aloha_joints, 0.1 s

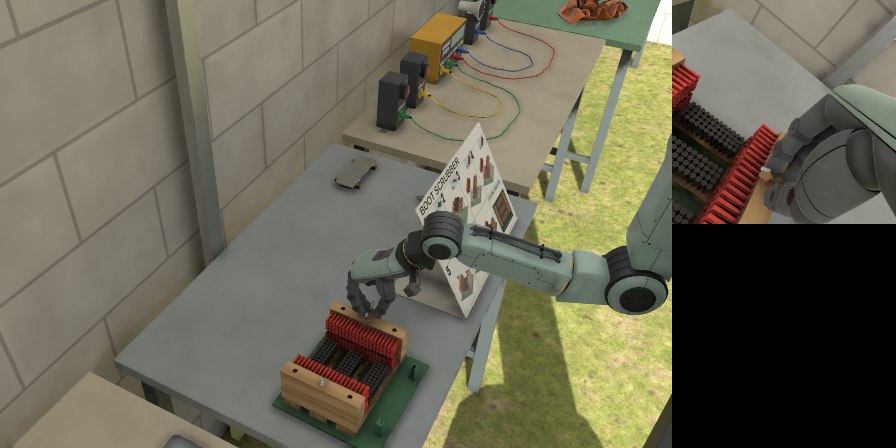R joints -45 -1 106 -12 -70 19, 438 335 960, -1 0 -100, 89 45 -1, 9, tips 19 40 149, 31 69 150, 8 68 150, -14 52 67. Torso joints 834. Base. Camera -284 935 1942, 63 -45 -63, -57 -82 1
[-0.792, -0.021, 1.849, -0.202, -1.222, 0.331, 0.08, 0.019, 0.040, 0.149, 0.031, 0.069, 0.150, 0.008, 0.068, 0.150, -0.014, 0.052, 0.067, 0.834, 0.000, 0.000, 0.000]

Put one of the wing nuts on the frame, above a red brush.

[-0.792, -0.022, 1.834, -0.204, -1.206, 0.336, 0.00, 0.021, 0.054, 0.145, 0.029, 0.061, 0.147, 0.008, 0.064, 0.148, -0.014, 0.052, 0.067, 0.834, 0.000, 0.000, 0.000]
